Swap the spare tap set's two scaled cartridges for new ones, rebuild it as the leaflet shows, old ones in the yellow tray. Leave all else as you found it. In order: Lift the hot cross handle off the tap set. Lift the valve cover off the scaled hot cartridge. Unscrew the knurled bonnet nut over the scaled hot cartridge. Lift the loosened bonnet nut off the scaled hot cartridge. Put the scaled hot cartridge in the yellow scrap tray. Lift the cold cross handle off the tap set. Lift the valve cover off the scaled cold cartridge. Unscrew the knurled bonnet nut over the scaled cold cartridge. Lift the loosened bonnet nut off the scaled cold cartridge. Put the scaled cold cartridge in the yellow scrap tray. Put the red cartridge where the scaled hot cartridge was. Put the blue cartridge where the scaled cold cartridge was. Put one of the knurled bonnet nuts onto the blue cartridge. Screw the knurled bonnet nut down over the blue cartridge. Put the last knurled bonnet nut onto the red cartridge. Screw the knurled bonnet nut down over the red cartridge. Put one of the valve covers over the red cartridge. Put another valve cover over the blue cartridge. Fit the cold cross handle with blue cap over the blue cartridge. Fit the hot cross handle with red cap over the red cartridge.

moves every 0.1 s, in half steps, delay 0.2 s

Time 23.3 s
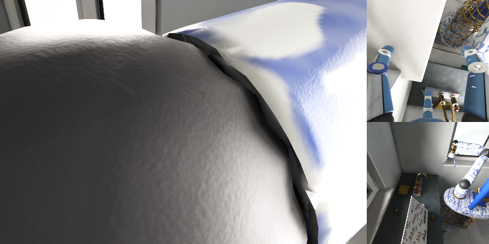C531 R557578314499600501408499540142t500418647i571541647m429541647e495515262

hold
R500494500
R500482500e500482500
R500466500e500464500
R500454500e500456500
R500448500e499456502
R500452500e499458502
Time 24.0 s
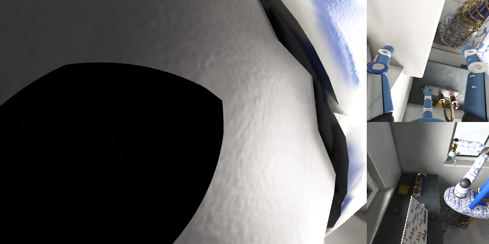C531 R557569314500600501408499540142t500418647i571541647m429541647e495508262

R500460500e500460500
R500462500e500462500
R500464500e501462498
R500474500e503464497
hold
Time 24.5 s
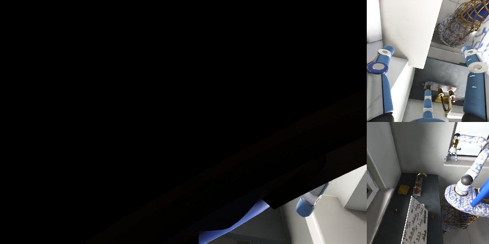C531 R557559314500600501408499540142t500418647i571541647m429541647e495497262

hold
hold
hold
hold
B500502500
B501510500
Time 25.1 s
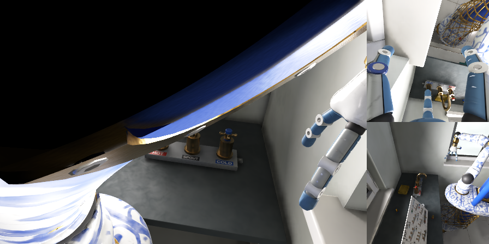C531 R557558314499600501408499540142t500418647i571541647m429541647e495495262

B503523500
B505535500
B505539500
B504535500
R501500498 B503524500
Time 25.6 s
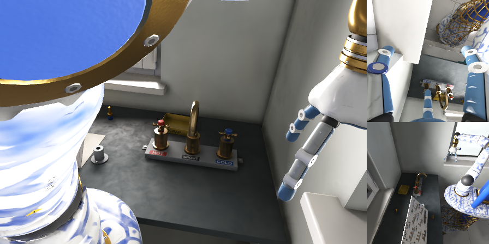C531 R547558320499600501408499540142t500418647i571541647m429541647e483495269

B501510500
hold
hold
hold
hold
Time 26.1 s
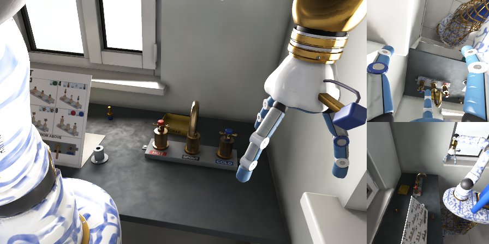C531 R540558324499600501408499540142t500418647i571541647m429541647e478495272

hold
hold
R485496508500504500500t500505500i495497500m505497500
R467490516498508499500t500511500i491495500m509495500
R450486530498510499500t500512500i490494500m510494500
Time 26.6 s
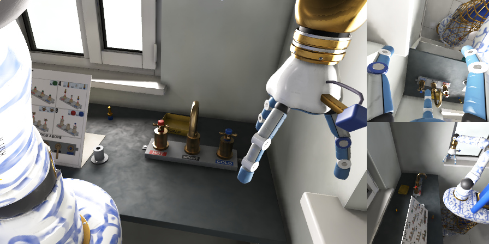C531 R539558325500600501409499541142t500419647i570540647m430540647e477494272

R435486544500510500500t500510499i491495499m509495499
R429490560500510500500t500507500i491495500m509495500
R427494571502510501500t500505500i490495500m510495500
R431500578500510503500t500505500i490494500m510494500
R437506583500510503500t500506500i490494500m510494500
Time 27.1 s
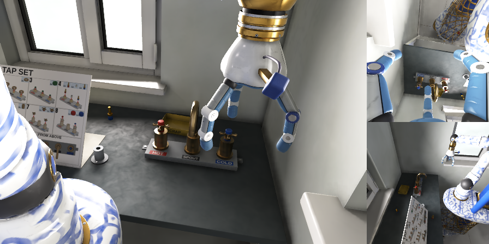C531 R521554338501600500413501550111t500435647i554531647m446531647e467488278

R441512589502510501500t500507500i490494500m510494500
R442516590502510501500t500508500i490494500m510494500
R446518591502510501500t500509500i490494500m510494500
R452520591503510500500t500509500i495497500m505497500
R454524592503510500500t500509500i496497500m504497500e473482585
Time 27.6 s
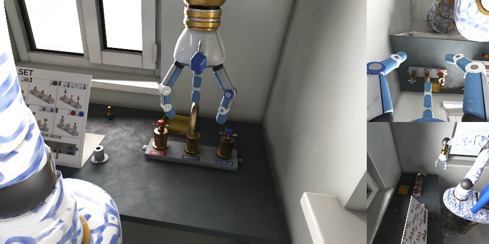C531 R505558362500600499419501558081t500446647i539523647m461523647e463481295

R455528594502510501500t500510500i497498500m503498500
R458528593503510500500t500503500i494497499m506497499
R461530596503510500500t500517496i476486492m524486492e392510645
R467536596503510500500t500504500i499500500m501500500e417526634
R474542594503510500500t500511498i492495498m508495498e446534613
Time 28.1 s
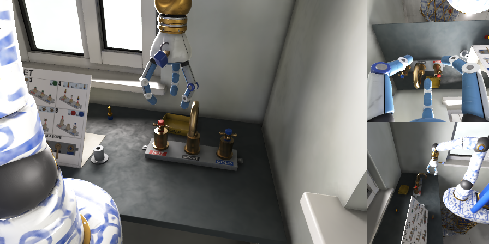C531 R493565387500600499425501566056t500459646i529517645m471517645e443479328

R473546591503510500500t500496502i511507503m489507503e462540597
R473548591503510500500t500497501e473546591
R478552592503510500500i508505502m492505502
R483556586503510500500
R488556574502510501500
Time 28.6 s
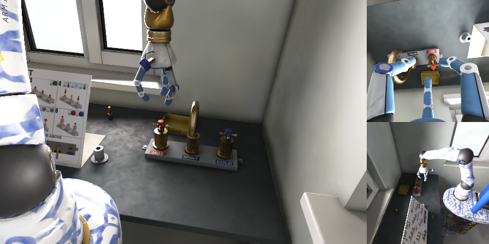C531 R486579412500600499432501574059t500462647i532519646m468519646e433491356

R493554563503510500500
R497548546503508500500
R500540527503508500500
R501520514503506500500
hold
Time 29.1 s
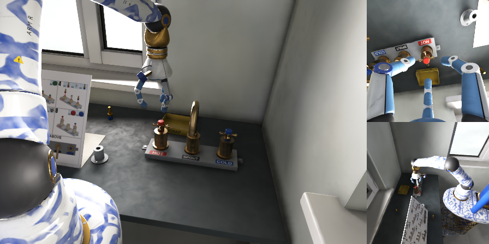C531 R484593427500600499439501579061t500461647i533520647m467520647e433502371

R500500500
hold
R502502501
R502512507e497512513
R504526514
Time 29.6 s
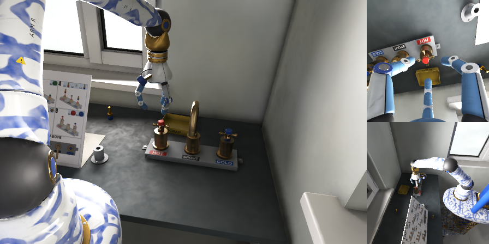C531 R484594428500600500440500580061t500461647i533520647m467520647e433502371

R505542518
R508554518
R506556511500502500500
R500554506
R500542500e500520516
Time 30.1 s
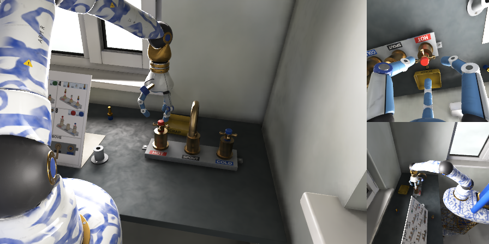C531 R485606432500600500440500580061t500461647i533520647m467520647e435510378

R500530500e498516511
R500516500
hold
R501500498
Rt500503500i497498500m503498500
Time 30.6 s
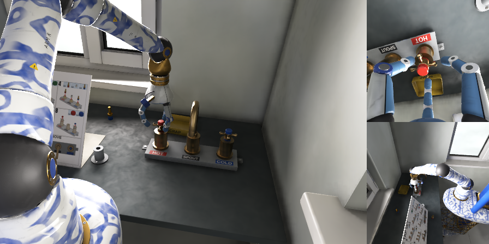C531 R485613432500600500441500580061t500461647i533520647m467520647e435513381

Rt500508500i493495500m507495500
Rt500512500i489494500m511494500
Rt500512500i490494500m510494500
Rt500506498i492496497m508496497
Rt500511495i484491492m516491492
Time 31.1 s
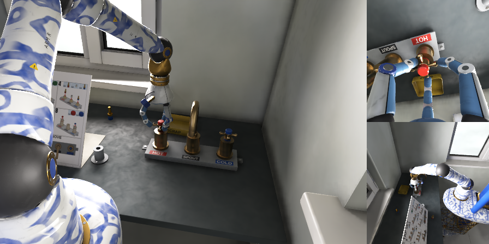C531 R485613432500600500441500581043t500471647i526515647m475515647e435513381

Rt500519491i475485486m525485486
Rt500520491i474485486m526485486
Ri475485486m525485486
R500494500
R500490500
R500486500
R500484500
hold
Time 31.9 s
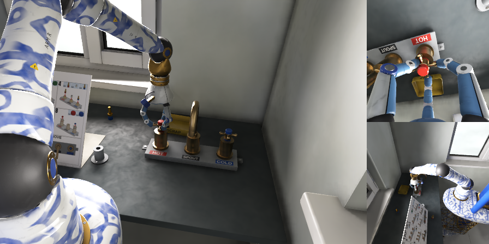C531 R485612432500600500441500581039t500472646i524514646m477514646e435512380

hold
hold
hold
R500484500i476484487m524484487
R500470500
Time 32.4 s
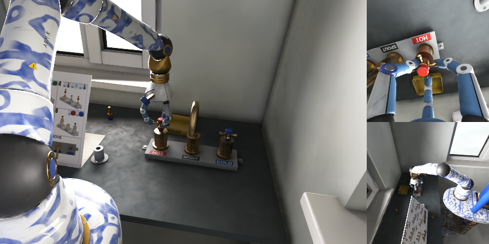C531 R485611432500600500441500581039t500472646i524514646m477514646e435512380

R497462497500504500500
R490466499500510500500
R474482499500512500500
R456504499500512500500e467500492
R442528497500512500500e459508496
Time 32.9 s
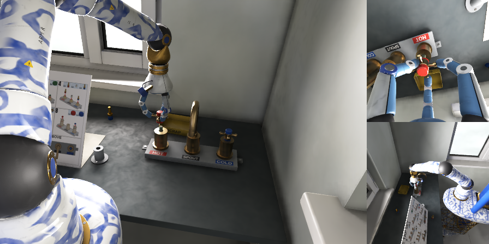C531 R481604432500600500447500585039t500472646i524514646m476514646e433508377

R433546497500512500500e457512500
R433560497500512500500e459518504
R438568498500512500500e464526508
R446572498500512500500e471532512
R459570498500512500500e477532514
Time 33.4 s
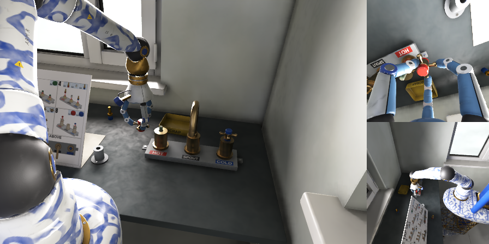C531 R465617431500600500456500590039t500472646i524514646m476514646e421513377

R470566498500512500500e485532517
R483554498500512500500t500515494i482487491m518488491e491530516
R494538498502512501500t500505499i494496498m506496498e495522512
R498524499502510501500t500499500i500501500m499500500
R500512500500506500500t500499500i501501500m499501500
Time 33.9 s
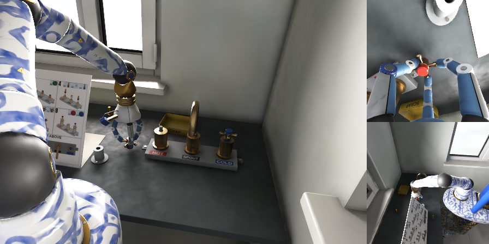C531 R458633431500600500466500594040t500471646i524514646m476514646e417521381

Rt500499500i501501500m499501500
Rt500498500i502501500m499501500
Rt500496500i504502500m496503500
Rt500495500i504502500m495503500
Rt500497500m496502500
R500496500i502501500
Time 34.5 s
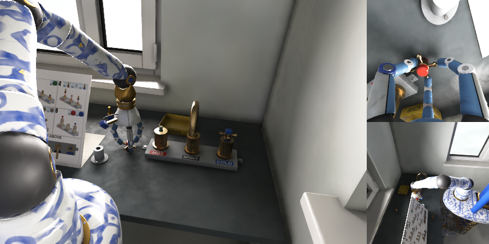C531 R458635431500600500469500595051t500466646i528517646m472517646e417522382

R500482500
R500466500500504500500i501501500
R503450503500516500500
R512438508500528500500
R532430515500536500500
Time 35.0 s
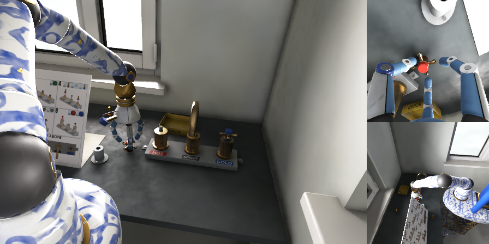C531 R458630431500600500472500596055t500465646i530518646m470518646e417519379

R552430519500536500500e519492503
R572438515500536500500e529498509
R584452504500536500500e541502514
R586472490500536500500e541504514
R577492479500536500500
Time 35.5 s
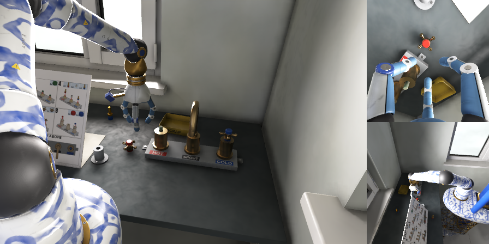C531 R471612435500600500505500600055t500465646i531518646m470518646e423516380

R555514477500536500500
R533534481500534500500
R514546491500520500500
R503548497t500502500i498499500m502499500
R500542497t500505500i496497500m504498500
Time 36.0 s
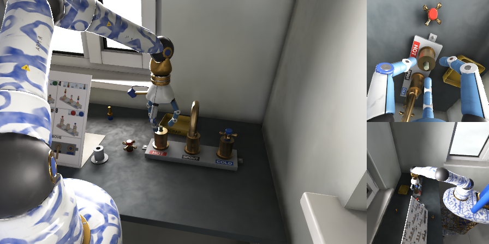C531 R487614430499600500536500593055t500465646i531518646m470518646e430519384

R498532499501500498500
R500518500t500505500i496497500m504498500e495514506
Rt500504500i496498500m504498500
Rt500504500i496498500m504498500
Rt500501500i499500500m500499500
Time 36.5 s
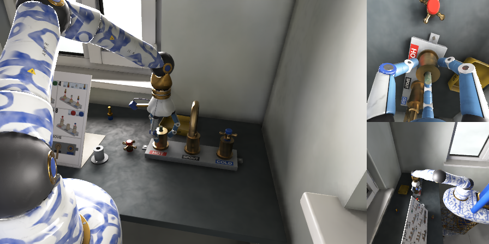C531 R487623430500600500538500593044t500470646i526515646m474515646e430523386

Rt500506498i492495497m508495497
Rt500512495i484491493m516491493
Rt500517493i479488490m521488490
Rt500516494
R500496500t500515494i481489491
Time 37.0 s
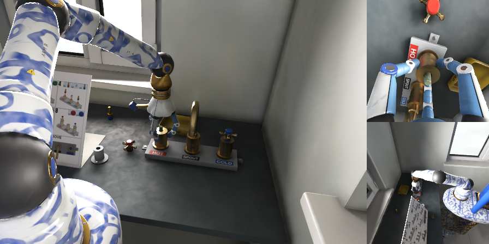C531 R487623430500600501537500593040t500473646i524514646m475514646e430523386

R500480500
R500464500
R500448500
R500438500
R501434498
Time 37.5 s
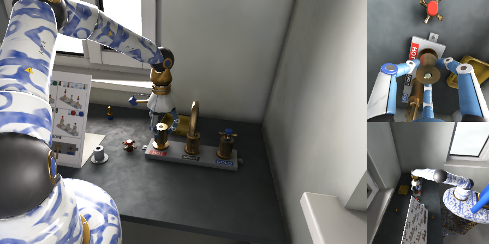C531 R487616430500600501537499593040t500473646i524514646m475514646e429519384

R500434500498502499500e493478486
R493444508497512500500e488490492
R484462521499524502500e490502499
R473492537500528500500e488520508
R462520552500528500500e484536518
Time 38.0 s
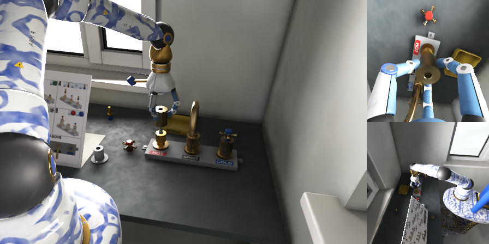C531 R485601432500600500546500589040t500473646i524514646m475514646e427515380

R456546560500528500500e485550527
R457568558501530498500e488560529
R462582549503530500500e492562527
R470584540502528501500e496564526
R482576527502528501500
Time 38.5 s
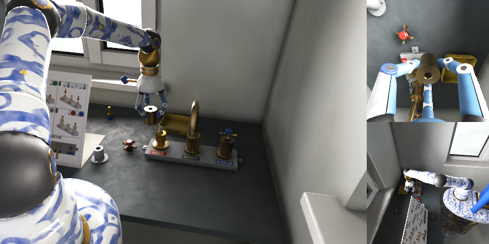C531 R474614447500600500569500573040t500473646i524514646m475514646e424529387

R488568514503528500500t500511496i485491494m515492494
R495548506503528500500t500504499i495497498m505497498
R499530502500526500500t500499500i501500500m499500500
R501516498500516500500t500499500i501501500m499501500
Rt500498500i501501500m499501500
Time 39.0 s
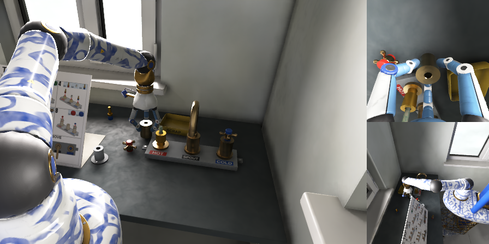C531 R471631451500600499586500551043t500471646i526514646m474515646e424540391

R500500500t500498500i501501500m498501500
Rt500495500i504503500m496502500
Rt500495500i504503500m496503500
Rt500496500i504502500m497502500
R500496500
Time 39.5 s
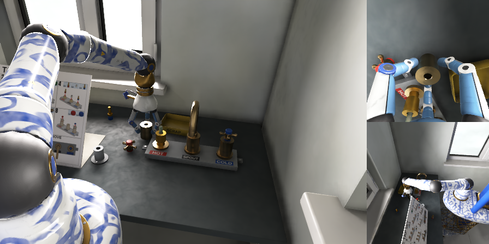C531 R471631451500600500586500550051t500467646i529517646m471517646e424540391

R500480500t500499500
R501464498500504500500t500499500
R506454500500514500500
R513450503500524500500t500502500i498499500m502499500e501488496
R537454503500528500500i497498499m503498499
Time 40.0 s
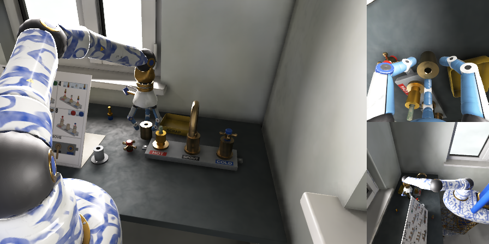C531 R472624451500600500589500546056t500464646i531518646m469518646e424537390

R561458497500528500500t500509498i488493497m512493497
R574464477500528500500t500503500i497499500m502499500
R569468454500530500500t500507498i492495498m508495498
R544478432500530500500t500498501i503502502m496502502e495470488
R517490419500528500500e470470482
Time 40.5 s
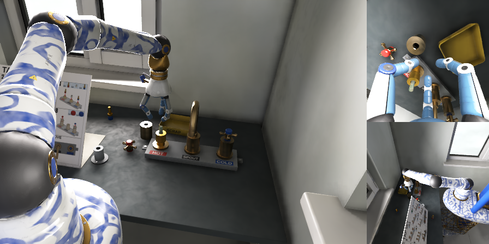C531 R487613446500600500598500520041t500471646i524514645m476514645e431532390

R495504427498530499500
R485520447498530499500
R487538473498528499500
R494548489498526499500
R500546497498516499500
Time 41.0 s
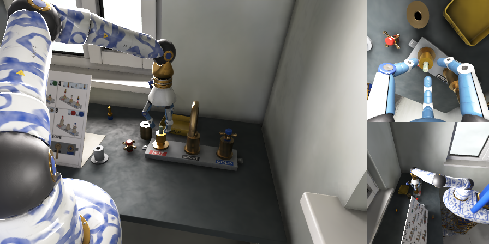C531 R487616430500600501600500492046t500469646i527515647m473516647e423528387

R500534500500512500500
R500518500500542500500e493524508
R500506500500576500500e489526506
R499500502500592500500
R500500500500594500500t500502500i497498500m503499500
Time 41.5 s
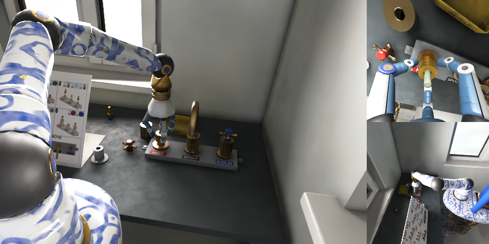C531 R487624430500600500590500456046t500469646i527515647m473516647e422535389

R500500500501596498500t500504500i495497500m505497500e489520504
R500498500501596498500t500504500
R498498499500596500500t500504500i495497500m505497500e490518502
R500500500500590500500t500504500i495497500m505497500
R500500500500554500500t500504501i499499500m505497500
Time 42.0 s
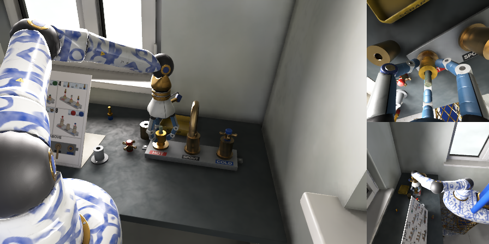C531 R487624430500600500519500402036t500473646i522513647m477513647e420539390

R500500500500518500500t500504500m501500499
Rt500504499i491497497m506495497
Rt500511495i481491491m515489492
Rt500516492i476488487m521486488
Rt500517491i475487485m523485486
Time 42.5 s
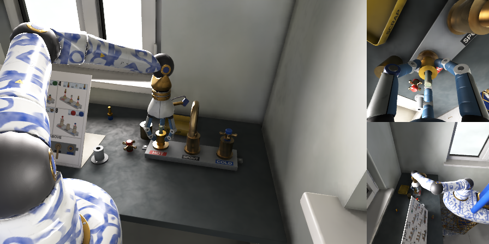C531 R487624430500600500495500400031t500476647i521511647m480513647e419540390

R500500500500492500500t500520490i472485483m526484484
R500498500500454500500i472486483e500498500
R500498500500414500500
R499498502500396500500
R498498499500394500500e508480497
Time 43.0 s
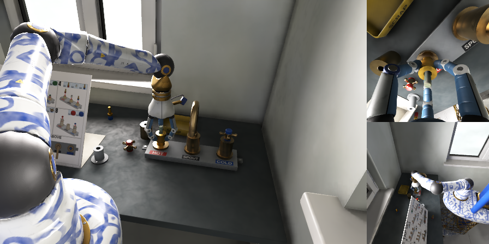C531 R487624430500600500529500404030t500477646i519512646m480511646e420539390

R498498499500394500500
R498498499499392502500i474484484m527486484e511480496
R500496500499392502500
R500496500499392502500e512478495
R498496499502394501500
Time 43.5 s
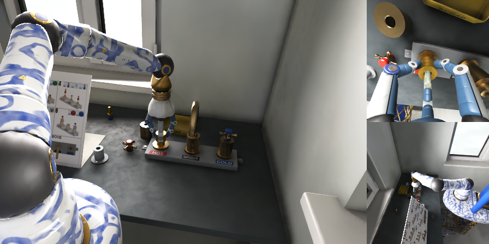C531 R487624430500600500599500484030t500477646i519511646m480511646e423533389

R498496499502392501500e514476493
R500498500499392502500
R500496500499394502500
R501496498500394500500e517476493
R501496498500392500500
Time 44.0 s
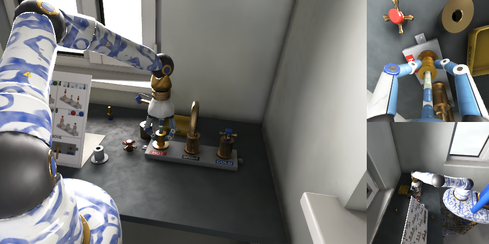C531 R487624430500600500572500569030t500477646i519511646m480511646e428527387

R500496500500392500500
R500496500499394502500e522478493
R500496500499394502500
R500496500500392500500i474484484m528487484e524478491
R501496498500394500500
